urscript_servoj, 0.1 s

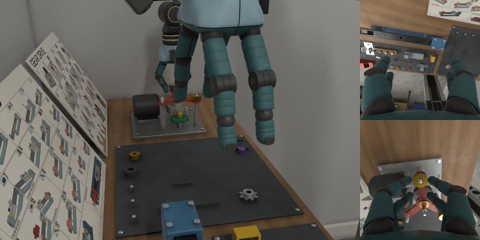R joints 7 90 -46 92 89 -51 -163, 332 -528 957, 0 1 -100, -97 26 0, 30, tips 19 -23 131, 19 23 131, -19 22 131, -19 -22 131. L joints 73 40 -70 98 -102 100 -36, 489 162 1156, 0 0 -100, 0 -100 0, 112, tips 19 66 131, 19 -66 131, -19 -66 131, -19 66 131. Torso joints 899. Base. Camera 627 473 1286, -28 -88 -39, -95 31 -2
servoj([0.1273, 1.5736, -0.8082, 1.6065, 1.5524, -0.8853, -2.8438]) # right
rq_move(186) # right
set_thumb([0.019, -0.023, 0.131]) # right
set_index([0.019, 0.023, 0.131]) # right
set_middle([-0.019, 0.022, 0.131]) # right
set_ring([-0.019, -0.022, 0.131]) # right
servoj([1.2666, 0.6989, -1.2187, 1.7101, -1.7825, 1.7500, -0.6198]) # left
rq_move(0) # left
set_thumb([0.019, 0.066, 0.131]) # left
set_index([0.019, -0.066, 0.131]) # left
set_middle([-0.019, -0.066, 0.131]) # left
set_ring([-0.019, 0.066, 0.131]) # left
set_torso([0.899])
set_base([0.000, 0.000, 0.0000])

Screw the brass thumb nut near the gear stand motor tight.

servoj([0.1289, 1.5700, -0.8063, 1.6020, 1.5530, -0.8898, -2.8167]) # right
rq_move(208) # right
set_thumb([0.019, -0.019, 0.131]) # right
set_index([0.019, 0.018, 0.131]) # right
set_middle([-0.019, 0.019, 0.131]) # right
set_ring([-0.019, -0.019, 0.131]) # right
set_base([0.000, 0.000, -0.0004])
